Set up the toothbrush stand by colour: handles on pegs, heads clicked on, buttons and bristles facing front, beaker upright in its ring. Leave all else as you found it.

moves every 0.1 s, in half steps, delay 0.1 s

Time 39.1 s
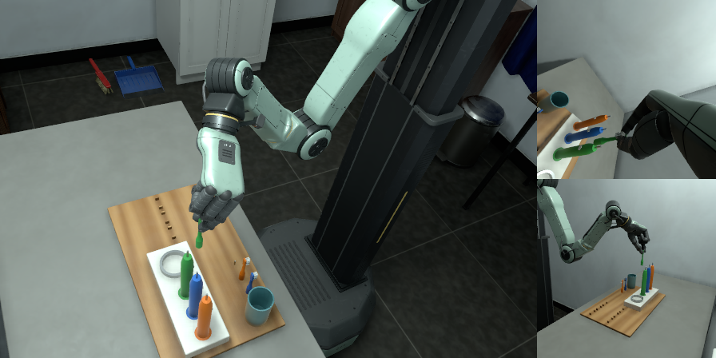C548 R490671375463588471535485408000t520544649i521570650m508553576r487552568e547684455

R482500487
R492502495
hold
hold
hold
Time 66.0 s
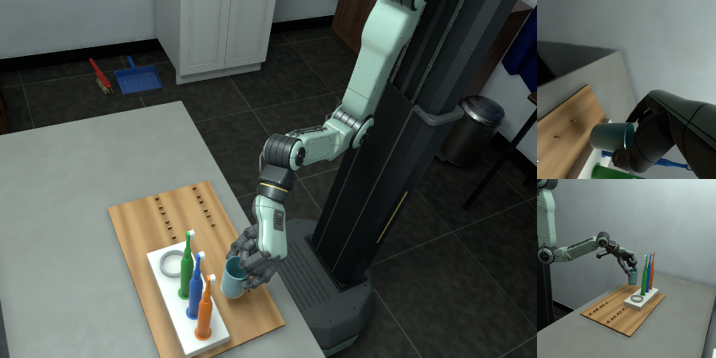C548 R511710376442577472543500410032t520521649i519592650m508552578r487549571e581693478

R414498550496500510500
R417506545496500510500m500501499r500502499
R423512539499502509500
R438516527500502507500
R457516516498502506500
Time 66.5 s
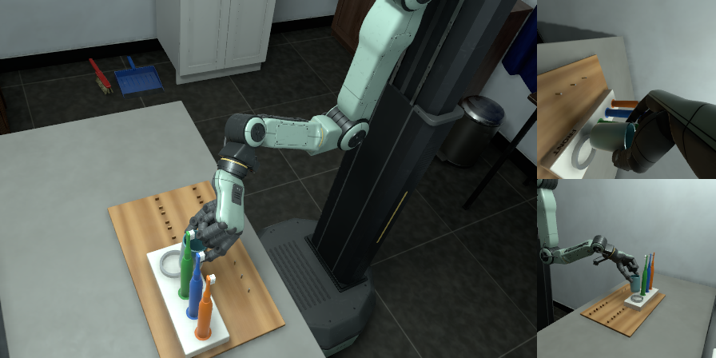C548 R488710388437571470543500410033t520521649i519592650m508554576r487552568e576693475

R477512507
R491506504
R497502501
hold
hold
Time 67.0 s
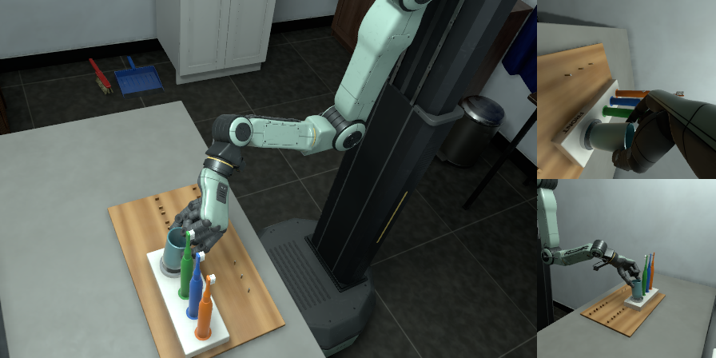C548 R481713391435569470542500409033t519521649i519592650m508554576r487552568e574692474

hold
hold
hold
R502506501497498501500
R502514501
R502516501
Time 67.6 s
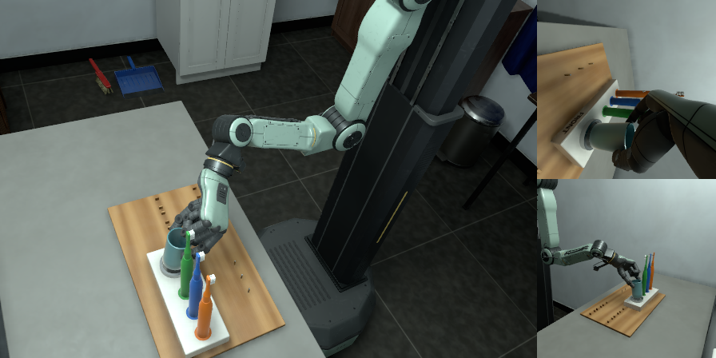C548 R481713390435569470542500409033t519521649i519592650m508554576r487552568e575693475

R502512501
R500508500501500498500
R500504500502500494500
R495500497505500489500
R489500495508500484500
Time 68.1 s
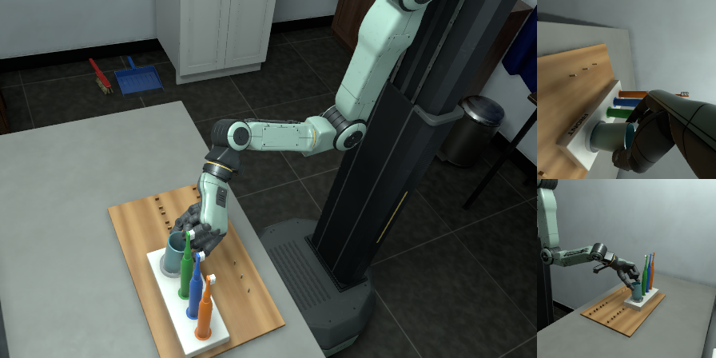C548 R481716391436570469543499410033t519521649i519592650m508554576r487552568e575693475

R485500493509500482500
R485502493508500484500
hold
R498498499502500497500
hold
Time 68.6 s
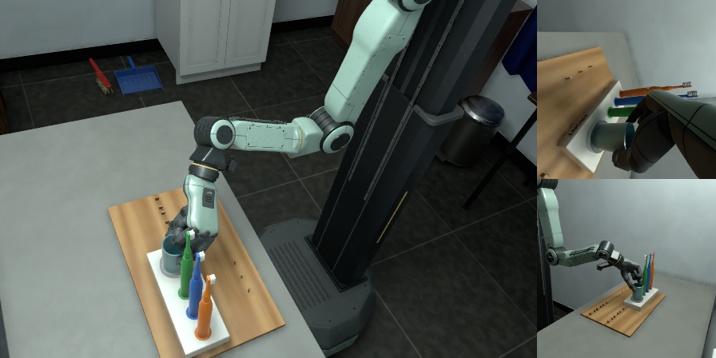C548 R479718389446580474543499410033t519521649i519592650m508554576r487552568e565691470

hold
R500502500t500509499i501491499
R500504500t500503500i500497500
R500504500t500499500i500501500
hold
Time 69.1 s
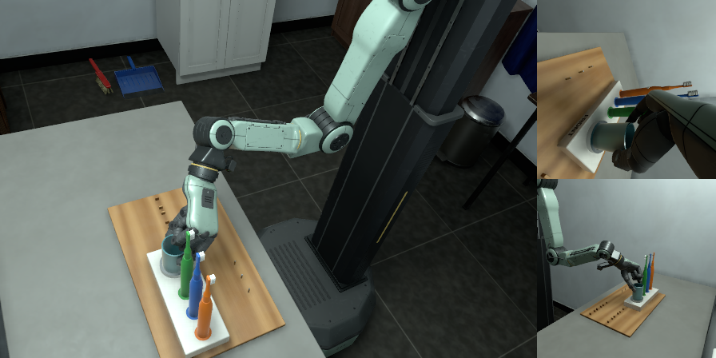C548 R478718389446580474543500410034t519520649i519592650m508554576r487552568e565691470

Rt500499500i500501500
hold
Rt500497500i500503500
Rt500494500i500506500m500499504r500498503
Rt500494500m500499507r500497507
Rm500500507r500497508
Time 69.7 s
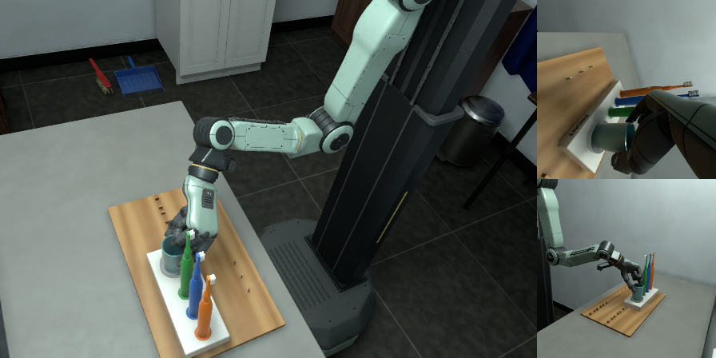C548 R479718389446580474543500410042t519515649i519598650m508553578r487551570e565691470

Rm500500507r500499507
R504494505m500500506r500499505
R510484511t500499500i500501500m500499505r500500503
R520466524t500495500i500505500m500500503
R526450538t500492500i500508500
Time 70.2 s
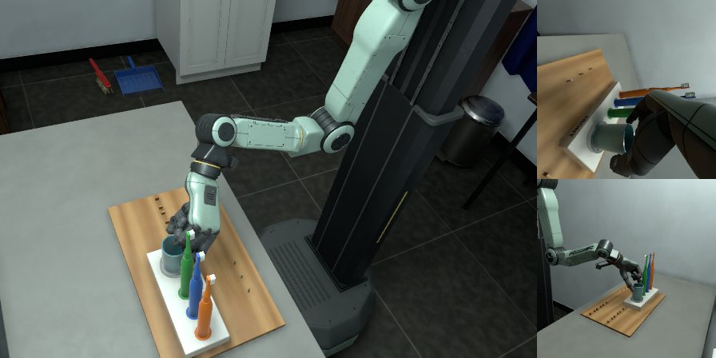C548 R480715391446580474543500410046t519512649i519600650m508552589r487548579e566691470

R523444557t500490500i500510500
R515442573t500489500i500510500
R503448582t500489500i500510500
R492456587t501489500i501508500
R485466583t501490498i501510498
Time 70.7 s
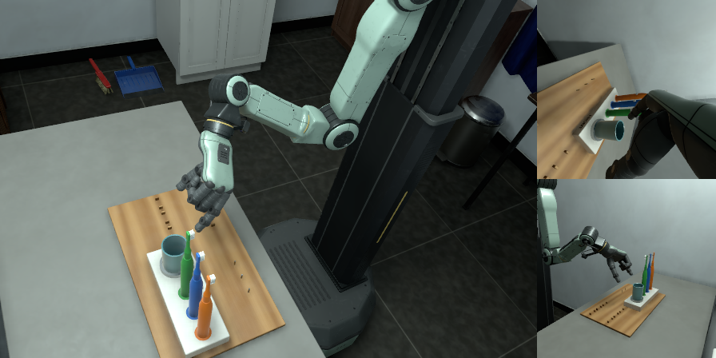C548 R484701409446580473543499410071t519495649i519617650m508553589r487549579e570692474

R480476573
R484486551t500497499
R490492531
R494496513
Ri500502499
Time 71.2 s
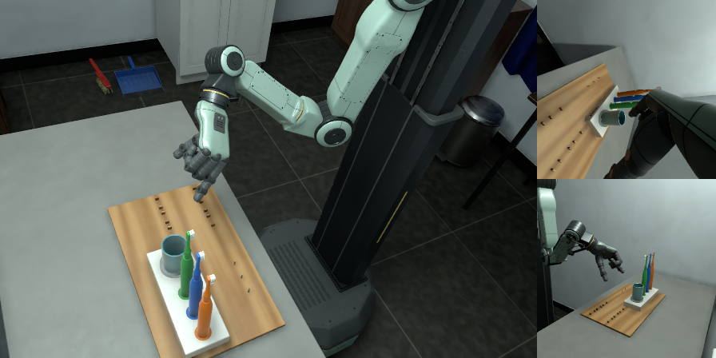C548 R480695424446580474543499410082t520487647i520623649m508553589r487549579e567692476

hold
hold
hold
hold
hold
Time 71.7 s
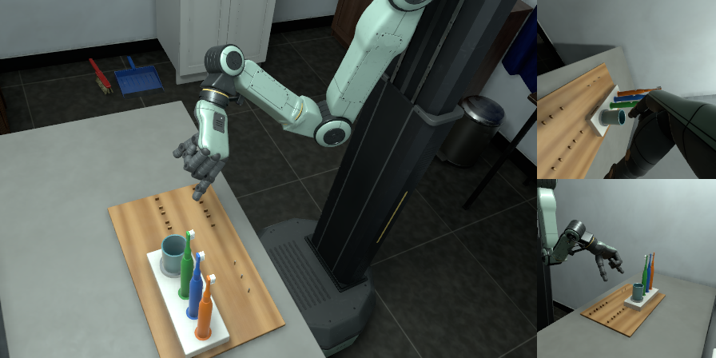C548 R480695424446580474543500410080t520487647i520620650m508553589r487549579e566692476

hold
hold
hold
hold
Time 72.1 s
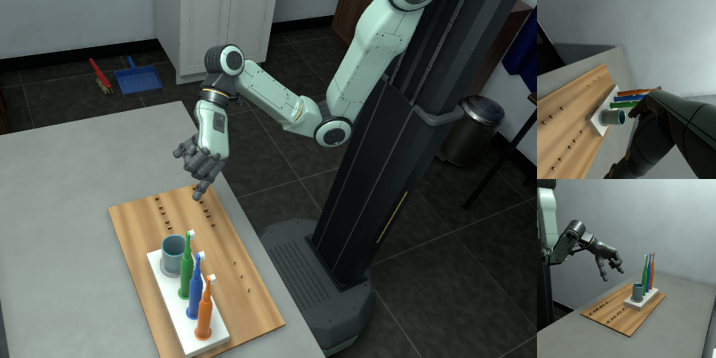C548 R480695424446580474543500410080t520487647i520620650m508553589r487549579e566692476

hold
hold
hold
hold
hold
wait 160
done
